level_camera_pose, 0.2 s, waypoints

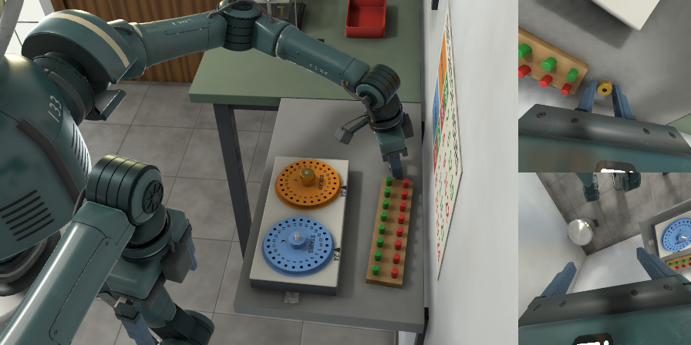R -176 638 403, 0 100 0, 36 0 93, 110. L 192 868 836, 21 98 2, -7 -1 100, 29. Base. Camera 885, -7 72 69, 100 9 0
R456659351500600500536500593110 L548717459521598502493499600029 B500500500

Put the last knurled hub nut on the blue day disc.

L548717459521598502493499600014
